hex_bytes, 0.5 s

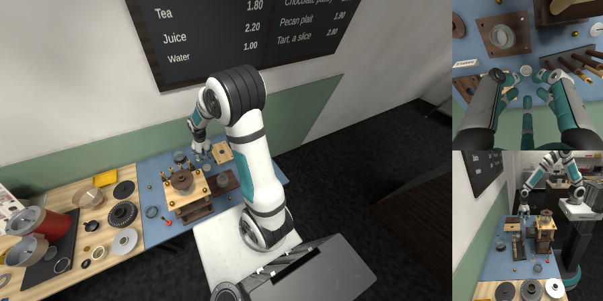R -130 714 517, 1 100 0, -79 0 61, 36, tips 0 -26 146, 25 -8 146, 15 20 146, -15 21 146, -24 -8 146. Base. Head -25 52. Camera 972, 0 79 62, 100 0 0

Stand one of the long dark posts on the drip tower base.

A91B209097FE8007DAC41800800800800800800800800800800800800800800800800800800800800
